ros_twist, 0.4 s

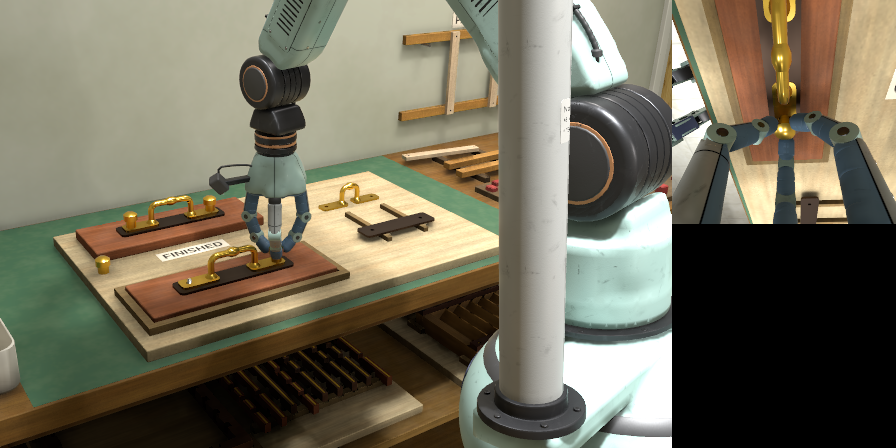R 454 8 67, 0 0 -100, 71 -71 0, 16, tips 0 -16 146, 16 6 146, -12 10 146. Base. Camera -360 732 575, 63 -66 -40, -72 -70 2

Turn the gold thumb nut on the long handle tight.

twist: {linear: {x: 0.000, y: -0.001, z: 0.000}, angular: {x: 0.00, y: 0.01, z: -0.39}}
gripper: {position: 0.001}
thumb: {thumb_x: 0.000, thumb_y: 0.000, thumb_z: 0.000}
index: {index_x: -0.001, index_y: 0.003, index_z: 0.000}
middle: {middle_x: -0.001, middle_y: -0.003, middle_z: 0.002}
cmd_vel: {linear: {x: 0.000, y: 0.000}, angular: {z: 0.000}}
